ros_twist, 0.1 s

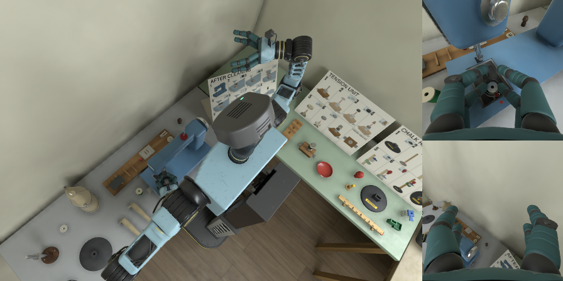R 303 -265 614, 78 56 -28, 61 -79 10, 112, tips 19 -66 131, 19 66 131, -19 66 131, -19 -66 131. L 256 149 85, 71 -41 -58, -50 -87 0, 14, tips 19 15 131, 19 -15 131, -19 -16 131, -19 16 131. Base. Camera -2 308 1290, 18 -35 -92, -73 -68 12

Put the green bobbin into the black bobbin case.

right_twist: {linear: {x: 0.000, y: 0.000, z: 0.000}, angular: {x: 0.00, y: 0.00, z: 0.00}}
right_gripper: {position: 0.112}
right_thumb: {thumb_x: 0.000, thumb_y: 0.000, thumb_z: 0.000}
right_index: {index_x: 0.000, index_y: 0.000, index_z: 0.000}
right_middle: {middle_x: 0.000, middle_y: 0.000, middle_z: 0.000}
right_ring: {ring_x: 0.000, ring_y: 0.000, ring_z: 0.000}
left_twist: {linear: {x: 0.015, y: -0.002, z: -0.016}, angular: {x: 0.00, y: 0.00, z: 0.00}}
left_gripper: {position: 0.014}
left_thumb: {thumb_x: 0.000, thumb_y: 0.000, thumb_z: 0.000}
left_index: {index_x: 0.000, index_y: 0.000, index_z: 0.000}
left_middle: {middle_x: 0.000, middle_y: 0.000, middle_z: 0.000}
left_ring: {ring_x: 0.000, ring_y: 0.000, ring_z: 0.000}
cmd_vel: {linear: {x: 0.000, y: 0.000}, angular: {z: 0.00}}
